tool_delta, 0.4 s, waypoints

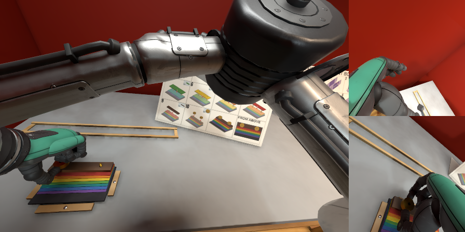R -217 280 152, -1 100 0, 6 0 100, 9, tips 17 30 106, 18 63 108, 7 45 63, -10 43 56, -22 41 51. L -335 -81 -135, 20 36 91, 98 -10 -18, 96, tips 15 12 123, 21 -106 124, 4 -106 125, -13 -107 122, -28 -104 102. Base. Head -20 14. Camera 306, 7 57 82, 99 -13 0

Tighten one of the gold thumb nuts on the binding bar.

R499496500500499598498t500500500i500500500m500500500r500500500l500500500 L500500500 B500500500 E501500
